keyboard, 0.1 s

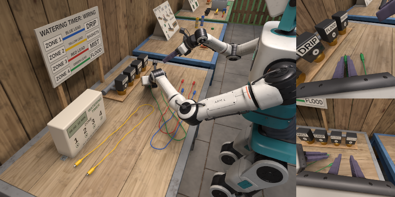R 109 546 1149, -65 68 34, 46 0 89, 34. L 2 672 1064, -16 66 74, 98 0 22, 13. Base. Camera 691, 0 59 81, 100 1 0

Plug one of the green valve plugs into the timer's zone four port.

L> a2 r13 s3 q1 x13
